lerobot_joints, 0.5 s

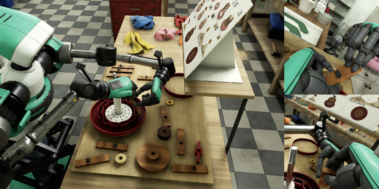R joints 129 63 -91 121 90 -43 45, 522 -65 225, 16 46 -87, 84 39 36, 7, tips 15 33 124, 24 55 126, 6 56 125, -10 40 61, -21 40 55. L joints 98 10 -67 40 143 -92 -5, 547 -53 176, -85 -39 -35, -41 91 -3, 16, tips 14 -26 125, 15 -68 126, 6 -45 62, -10 -42 56, -22 -42 51. Torso joints 153. Base. Camera 652 -749 826, -8 75 -66, 99 10 -1
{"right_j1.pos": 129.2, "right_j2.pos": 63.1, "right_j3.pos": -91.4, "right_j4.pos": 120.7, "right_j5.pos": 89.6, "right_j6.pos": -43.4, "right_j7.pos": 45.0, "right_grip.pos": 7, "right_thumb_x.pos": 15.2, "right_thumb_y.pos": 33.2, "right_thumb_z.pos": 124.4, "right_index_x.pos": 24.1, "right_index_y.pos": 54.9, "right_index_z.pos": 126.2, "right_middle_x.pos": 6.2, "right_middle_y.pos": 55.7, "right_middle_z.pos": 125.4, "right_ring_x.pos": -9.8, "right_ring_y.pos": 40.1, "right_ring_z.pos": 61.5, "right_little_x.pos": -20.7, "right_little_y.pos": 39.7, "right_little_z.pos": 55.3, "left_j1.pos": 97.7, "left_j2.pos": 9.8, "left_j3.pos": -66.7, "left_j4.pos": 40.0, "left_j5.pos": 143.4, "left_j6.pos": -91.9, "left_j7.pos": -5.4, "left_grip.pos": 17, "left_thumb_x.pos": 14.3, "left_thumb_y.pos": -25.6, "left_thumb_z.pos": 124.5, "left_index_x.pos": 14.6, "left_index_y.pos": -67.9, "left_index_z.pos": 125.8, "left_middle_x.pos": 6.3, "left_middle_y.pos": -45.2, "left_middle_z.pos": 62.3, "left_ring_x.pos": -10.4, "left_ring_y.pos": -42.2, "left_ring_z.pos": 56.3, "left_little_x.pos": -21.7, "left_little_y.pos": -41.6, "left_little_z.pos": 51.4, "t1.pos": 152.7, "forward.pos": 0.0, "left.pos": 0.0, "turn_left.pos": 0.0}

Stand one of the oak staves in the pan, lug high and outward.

{"right_j1.pos": 129.0, "right_j2.pos": 62.0, "right_j3.pos": -91.4, "right_j4.pos": 120.1, "right_j5.pos": 90.1, "right_j6.pos": -43.7, "right_j7.pos": 44.9, "right_grip.pos": 0, "right_thumb_x.pos": 16.3, "right_thumb_y.pos": 49.3, "right_thumb_z.pos": 119.4, "right_index_x.pos": 22.0, "right_index_y.pos": 45.3, "right_index_z.pos": 122.6, "right_middle_x.pos": 5.7, "right_middle_y.pos": 48.7, "right_middle_z.pos": 122.2, "right_ring_x.pos": -9.7, "right_ring_y.pos": 41.0, "right_ring_z.pos": 57.3, "right_little_x.pos": -21.0, "right_little_y.pos": 40.2, "right_little_z.pos": 52.0, "left_j1.pos": 100.4, "left_j2.pos": 10.1, "left_j3.pos": -66.0, "left_j4.pos": 33.4, "left_j5.pos": 141.5, "left_j6.pos": -98.0, "left_j7.pos": -8.2, "left_grip.pos": 27, "left_thumb_x.pos": 14.3, "left_thumb_y.pos": -19.1, "left_thumb_z.pos": 124.5, "left_index_x.pos": 14.6, "left_index_y.pos": -74.0, "left_index_z.pos": 125.8, "left_middle_x.pos": 6.3, "left_middle_y.pos": -44.2, "left_middle_z.pos": 68.3, "left_ring_x.pos": -10.4, "left_ring_y.pos": -40.1, "left_ring_z.pos": 60.9, "left_little_x.pos": -21.7, "left_little_y.pos": -40.0, "left_little_z.pos": 54.9, "t1.pos": 152.7, "forward.pos": 0.0, "left.pos": 0.0, "turn_left.pos": 0.0}
